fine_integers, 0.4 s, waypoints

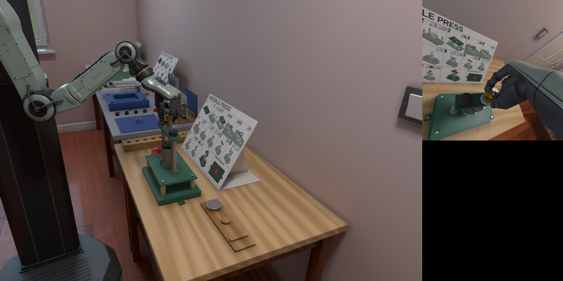R 302 473 1029, 0 0 -100, 65 76 0, 1, tips 3 41 149, 36 68 150, 8 54 85, -14 50 75. Base. Camera 1246 85 1397, -78 47 -40, 51 86 3
30179,47275,102909,10915,29444,-14,50,300,4105,14892,3645,6762,14985,799,5368,8508,-1353,4962,7521,0,0,0

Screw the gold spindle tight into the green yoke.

30191,47304,102909,10915,29439,-19,0,2005,4920,14636,2884,5919,14518,798,5361,8423,-1352,4961,7532,2,-1,-2
